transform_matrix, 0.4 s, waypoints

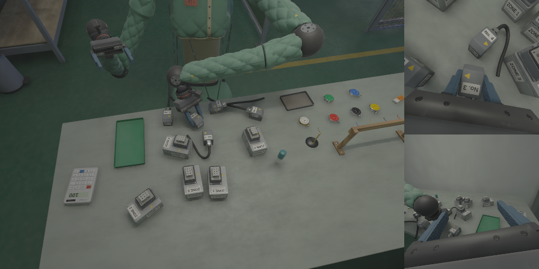R 634 -322 268, 85 51 -10, 52 -84 17, 110. L 741 -17 39, 42 35 -84, 64 -77 0, 42. Camera 1344 14 875, -53 -1 -85, 0 100 -1
right matrix: -0.005 0.522 0.853 0.634 0.199 -0.835 0.513 -0.322 0.980 0.172 -0.099 0.268; gripper: 0.110
left matrix: 0.641 0.643 0.418 0.741 0.541 -0.765 0.349 -0.017 0.545 0.003 -0.839 0.039; gripper: 0.042

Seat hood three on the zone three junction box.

right matrix: -0.006 0.522 0.853 0.635 0.200 -0.835 0.512 -0.322 0.980 0.174 -0.100 0.268
left matrix: 0.781 0.377 0.498 0.735 0.315 -0.926 0.207 -0.009 0.539 -0.005 -0.842 0.046; gripper: 0.032
